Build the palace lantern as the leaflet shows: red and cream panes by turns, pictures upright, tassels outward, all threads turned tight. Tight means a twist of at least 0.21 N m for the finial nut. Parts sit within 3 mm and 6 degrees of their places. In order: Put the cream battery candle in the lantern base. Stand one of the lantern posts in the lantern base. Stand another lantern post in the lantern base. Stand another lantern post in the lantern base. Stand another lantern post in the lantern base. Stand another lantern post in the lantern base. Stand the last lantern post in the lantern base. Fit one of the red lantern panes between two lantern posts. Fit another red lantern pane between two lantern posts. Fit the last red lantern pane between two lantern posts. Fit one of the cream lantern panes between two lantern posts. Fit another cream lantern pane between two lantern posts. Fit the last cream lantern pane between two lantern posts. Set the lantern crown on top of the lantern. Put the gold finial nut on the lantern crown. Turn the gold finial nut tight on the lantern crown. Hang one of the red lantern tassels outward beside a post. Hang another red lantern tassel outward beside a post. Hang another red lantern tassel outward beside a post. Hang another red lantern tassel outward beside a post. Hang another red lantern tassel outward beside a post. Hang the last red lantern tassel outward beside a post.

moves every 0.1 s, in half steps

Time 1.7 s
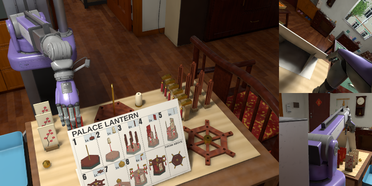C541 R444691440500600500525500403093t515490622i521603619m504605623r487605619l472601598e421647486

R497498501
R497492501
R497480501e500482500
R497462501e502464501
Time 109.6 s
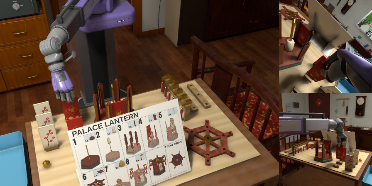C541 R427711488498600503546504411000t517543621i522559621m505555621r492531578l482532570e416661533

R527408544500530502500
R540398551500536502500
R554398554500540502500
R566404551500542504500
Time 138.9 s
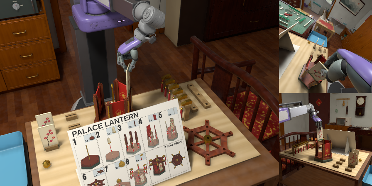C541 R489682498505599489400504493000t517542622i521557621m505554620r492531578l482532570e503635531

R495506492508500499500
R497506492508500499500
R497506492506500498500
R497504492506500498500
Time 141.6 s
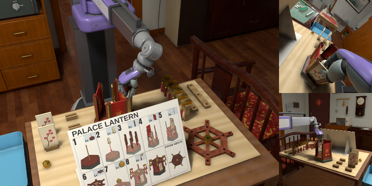C541 R489715495506600496400506493002t517540622i521558622m505555621r492531578l482532570e503662525

Ri500502500m500502500
R498496502t500500499m500502500
R498480502t500496499i500505500m500505500
R498462502t499489500i501510501m500509501
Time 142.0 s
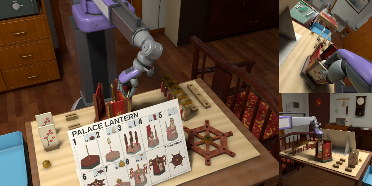C541 R489712495506600496400506494007t517538621i521561622m505558620r492531578l482532570e503661526

R498450502i502510501m501509502
R494448500500498500500t499492501
R479456490500490500500t499497500
R457464479502480500500i501500500m501501501
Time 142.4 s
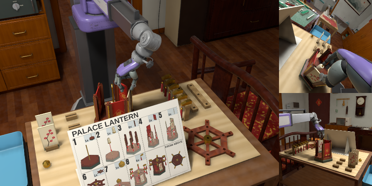C541 R486703494506600496401506489024t516529622i523570623m506566622r492531578l482532570e501653525

R426468465502464500500i501499500
R403468455500450500500i501498500
R389474452500440502500i500497500
R383480453500436502500
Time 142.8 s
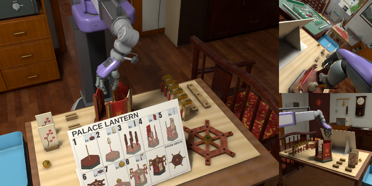C541 R470698486506600500409506459023t515529622i524568623m506566623r492531578l482532570e483648524

R383486457498434502500
R380492461498430502500
R380500465498428502500
R382506469498426502500
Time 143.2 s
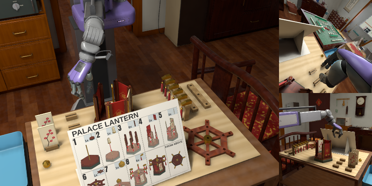C541 R443697476504600504444506417022t515529622i523567623m506566623r492531578l482532570e455647525

R383514476498424502500
R383522482498422502500
R385530488498422500500
R388538494498422500500
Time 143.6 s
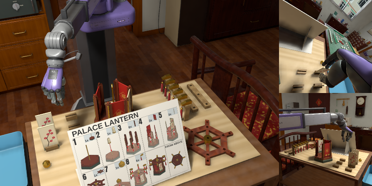C541 R420702473501600505496505400022t515529622i523567623m506566623r492531578l482532570e424651523

R394550502498422500500
R403556509498426500500
R423558512498438500500
R445556514498452500500
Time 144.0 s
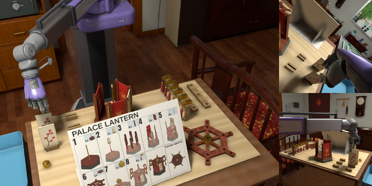C541 R402714474498600504543504410022t515529622i523567623m506566623r492531578l482532570e397660520

R471554510498474500500
R489550507500490500500
R500540502
R500532502
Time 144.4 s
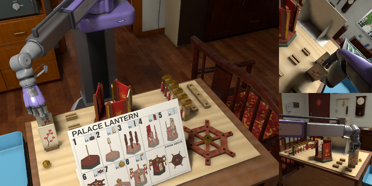C541 R399724475498600503550504414022t515529622i523567623m506566623r492531578l482532570e391670519

R500518502
hold
hold
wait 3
R502498500
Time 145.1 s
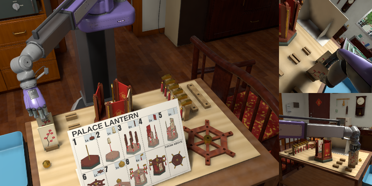C541 R399725475498600503550504413022t515529622i523567623m506566623r492531578l482532570e391672519

R504498500
hold
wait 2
Rt501509500i499497500m498497500
R500498502i498495499m498495499
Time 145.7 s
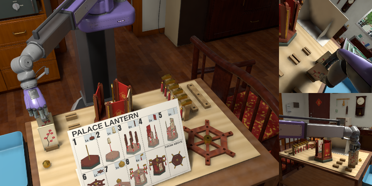C541 R400725475498600503550504413022t515529622i523567623m506566623r492531578l482532570e391672519

Rt501509500i499494499m498495499
Rt501509499i499493499m499494499
Ri500494499m500494499
Ri499494498m500494498
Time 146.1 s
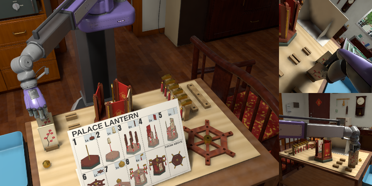C541 R400725475498600503550504413003t517541621i522559622m504559622r492531578l482532570e391672519

Rt500504499i499492498m500494498
Rt500506498m500494498
Rt500508497m500494498
Rt500509496m501493497
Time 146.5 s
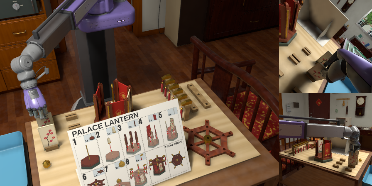C541 R400725475498600503550504413000t517540622i521556621m504554621r492531578l482532570e391672519

Rt500510496m501493496
Rt499511495m501493496
R500496502
R500488502
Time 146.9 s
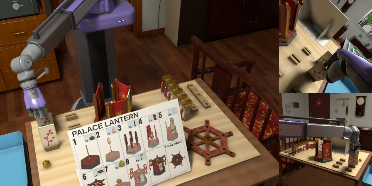C541 R400725475498600503550504413000t516541622i521556621m505553620r492531578l482532570e391672519

R500478502
R500472502
R500466502
R500456502
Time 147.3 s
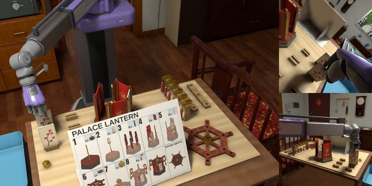C541 R400720475498600503550504413000t516541622i521556621m505553620r492531578l482532570e391667519

R504442504
R513418517500498496500
R526400532502498494500
R547396545503498492500
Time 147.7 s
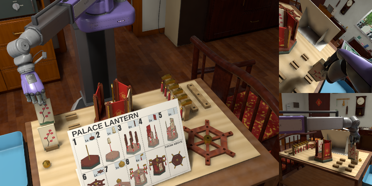C541 R401707477500600503551503414000t516541622i521556621m505553620r492531578l482532570e393654522

R564406555503496492500
R582416560503496492500
R588428561503498492500
R596438561503498492500
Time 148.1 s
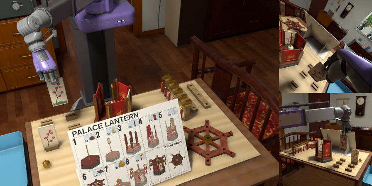C541 R415689488504600505552502415000t516541622i521556621m505553620r492531578l482532570e404640533

R600444561504498494500
R606448560502498494500
R608454558502498496500
R606462556502498496500
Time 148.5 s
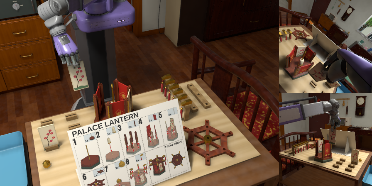C541 R439677502508600506553501415000t516541622i521556621m505553620r492531578l482532570e421632544

R601468551
R587476544
R572484535
R554494526
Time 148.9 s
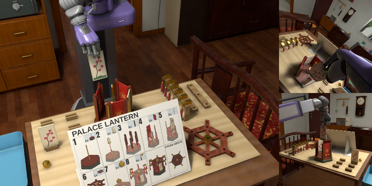C541 R456672510508599507554502416000t516541622i521556621m505553620r492531578l482532570e436628553

R539502519
R521514512
R506522504500498496500
R498516500
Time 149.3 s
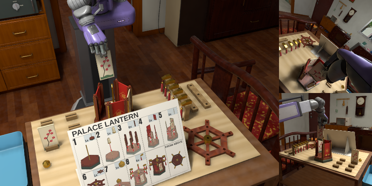C541 R463674513509599507554501416000t516541622i521556621m505553620r492531578l482532570e440631555

R498506500500500498500
hold
hold
R498498502
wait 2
R496498500
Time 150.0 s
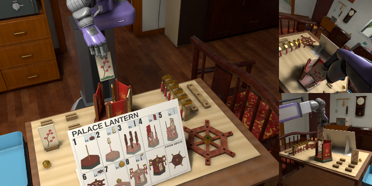C541 R463675513510599507554501416000t516541622i521556621m505553620r492531578l482532570e439632555

hold
hold
hold
R500502502502500500500
R500506500504500500500
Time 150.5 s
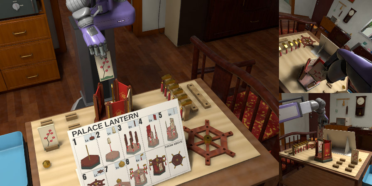C541 R462675513510599508554501416000t516541622i521556621m505553620r492531578l482532570e439632555

R500510500506500498500
R500510500
R500510500
R500510502
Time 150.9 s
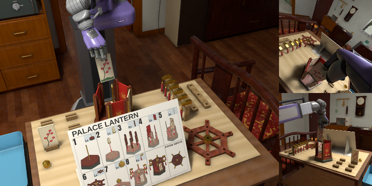C541 R463677513510599511554503416000t516541622i521556621m505553620r492531578l482532570e439633553

R500510502
R498508502
R498508500
R496506500
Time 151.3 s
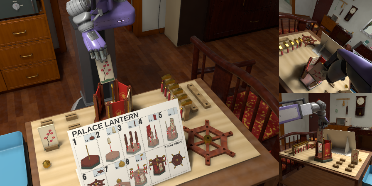C541 R463680513510599511554503416000t516541622i521556621m505553620r492531578l482532570e439635554

R496506500
R496506500
R498506500
R502506502500500502500
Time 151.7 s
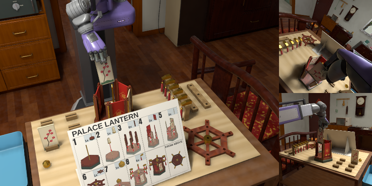C541 R462681513511599511554503416000t516541622i521556621m505553620r492531578l482532570e439636553

R506506504498500506500
R508506505497500508500
R510506505498500506500
R510506505498500506500
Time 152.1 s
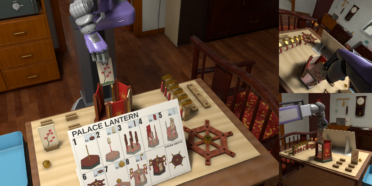C541 R463683513507599510554504416000t516541622i521556621m505553620r492531578l482532570e442637555

R508506507495500508500
R508506507
R506506504498500506500
hold
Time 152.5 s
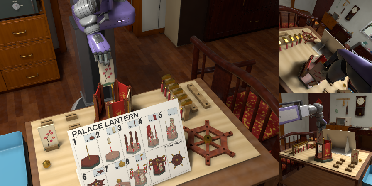C541 R465684514502600507554505416000t516541622i521556621m505553620r492531578l482532570e445638557

hold
hold
R500520502
R500542502
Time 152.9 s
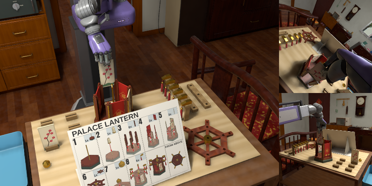C541 R465686514501600507554505416000t516541622i521556621m505553620r492531578l482532570e445639557

R500560502
R498568500
R498574500
R500574502
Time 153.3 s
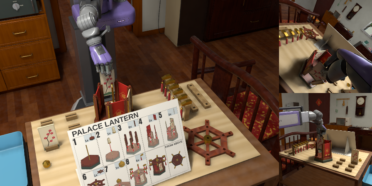C541 R465700514501600507554505416000t516541622i521556621m505553620r492531578l482532570e445650557

R500570502
R500562502
R498548500
R498532500
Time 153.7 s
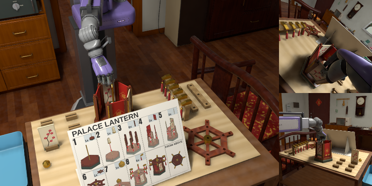C541 R466713514501600507554505416000t516541622i521556621m505553620r492531578l482532570e445661557

R498514502
R500504502
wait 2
Rt498503499i500496499m500496499
R500498500t499501500i500499500m500499500
Rt500500499i500501500m500501500
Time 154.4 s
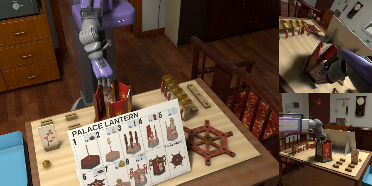C541 R465715514501600507554505416000t516539622i521556621m505552620r492531578l482532570e445663557

Rt500500499
Ri500501500m500501500
R498496502t500499500i500502500m500501500
R498480502t500498500i500504500m500503500
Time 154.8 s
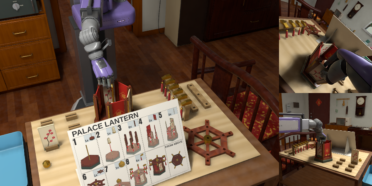C541 R466715514501600507554505416003t516538621i521558622m505554620r492531578l482532570e445662557

R498460502t500491500i500511501m500509501
R498448500i501509501m501510502
R494446496t499493501i502507501
R478450478m501504501
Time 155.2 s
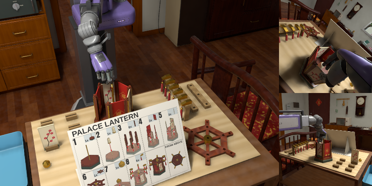C541 R465707514501600507554505416019t516531622i522567623m505563622r492531578l482532570e445655557

R455454459t499498500i501500500m501502501
R429462435500502500500i501499500m501502501
R412470419498502502500i501498500
R404482411
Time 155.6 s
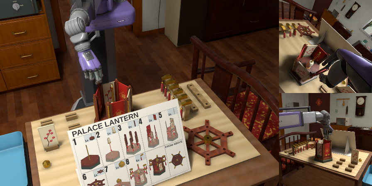C541 R452698501501600507553505415023t515528622i524567623m506566623r492531578l482532570e435649545

R400494409498502502500
R400508409
R402518409496502504500
R404530411496502504500
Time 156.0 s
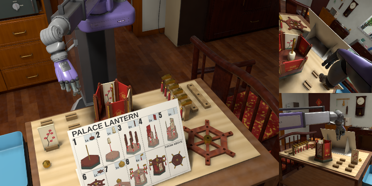C541 R432699482500600506552505415023t515528622i524566623m506566623r492531578l482532570e418649526

R404540413496504504500
R410552417
R415558422496502502500
R430562437
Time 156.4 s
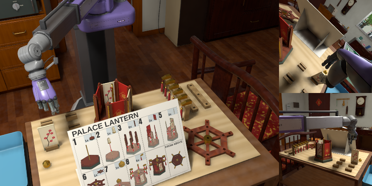C541 R415707467499600505551504414023t515528622i524566623m506566623r492531578l482532570e402658509

R451558454
R476554476498502502500
R490548493
R500542502
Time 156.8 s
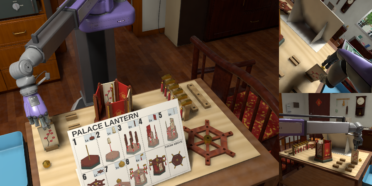C541 R406720458499600504550504414023t515528622i524566623m506566623r492531578l482532570e396668503

R500534502
R502520502
hold
hold
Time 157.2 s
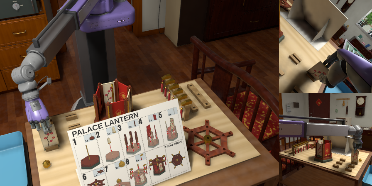C541 R406726458499600503550503414023t515528622i524566623m506566623r492531578l482532570e396672503

R500498502
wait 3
R502496502
hold
hold
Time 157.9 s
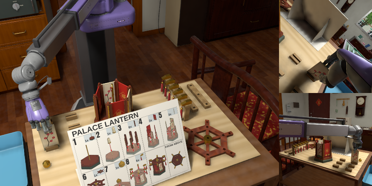C541 R407725458498600503550503413023t515528622i524566623m506566623r492531578l482532570e397672503

hold
Rt500509500i498497499m498497500
Ri498492498m498495499
Rt501509500m498495499
Rt502510499i499494499m499494499
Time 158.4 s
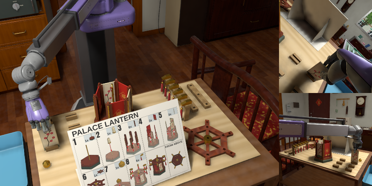C541 R407725458498600503550503413008t516537622i522559621m504562622r492531578l482532570e397672503

Ri499495499m500494499
Ri499494499m500494499
Rt501506499i499493498m500494498
Rt501508497m500494498
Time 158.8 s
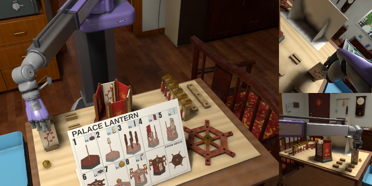C541 R407725458498600503550503413000t516541622i521557621m504555621r492531578l482532570e397672503

Rt501509496m500493497
Rt500509496m501493496
Rt500510495m501493496
Rt500513494m501493496
hold
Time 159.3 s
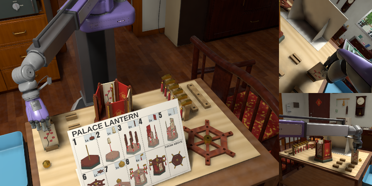C541 R407725458498600503550503413000t516541621i521556621m505553620r492531578l482532570e397672503

R500488502
R500476502
R500468502
R502468502
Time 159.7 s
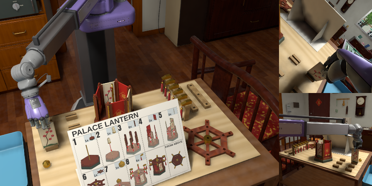C541 R406722458498600503550503413000t516541621i521557621m505553620r492531578l482532570e397669503

R504464504
R510456507500504500500
R527442516500516498500
R550432528500528496500
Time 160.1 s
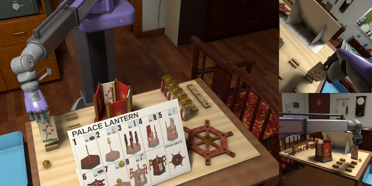C541 R408715459499600503548503412000t516541621i521557621m505553620r492531578l482532570e399662505

R571420541500538496500
R583416548502546496500
R591414551500550494500
R591416549500550494500
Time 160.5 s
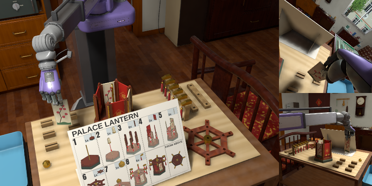C541 R425697468503600503517503401000t516541621i521557621m505553620r492531578l482532570e418648518

R593418551498550494500
R591422551498550494500
R587428550498550494500
R581434546498546494500
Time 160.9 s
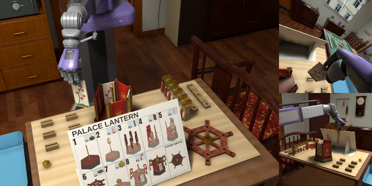C541 R442683477508600500485501401000t516541621i521557621m505553620r492531578l482532570e441635531

R569448539498538494500
R556460532500532496500
R542476525500524496500
R533490518500518498500
